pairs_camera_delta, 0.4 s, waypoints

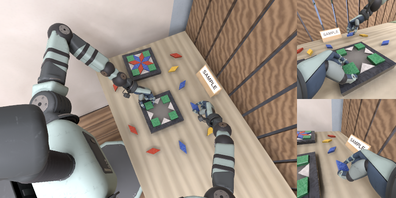R 237 42 892, -56 0 83, 49 -81 32, 13, tips 13 21 104, 12 56 105, 6 37 53, -8 35 48. L 1 28 927, 24 85 47, -93 35 -14, 26, tips 13 -13 105, 12 -64 106, 5 -38 52, -8 -36 47. Base. Camera 906, 0 -37 -93

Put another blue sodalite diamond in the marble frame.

R: position x=-92 y=-10 z=-1 rotation rx=+0.1 ry=-1.5 rz=-2.9 grip=-13 thumb thumb_x=+1 thumb_y=+11 thumb_z=-3 index index_x=+2 index_y=-10 index_z=-2 middle middle_x=+0 middle_y=+0 middle_z=+0 ring ring_x=+0 ring_y=-1 ring_z=+1 | L: position x=-18 y=-28 z=-23 rotation rx=+3.0 ry=+1.4 rz=+3.4 grip=+8 thumb thumb_x=-1 thumb_y=+4 thumb_z=+0 index index_x=+1 index_y=-7 index_z=-1 middle middle_x=+0 middle_y=+1 middle_z=+7 ring ring_x=+0 ring_y=+3 ring_z=+6 | base forward=+0 left=+0 turn_left=+0.0
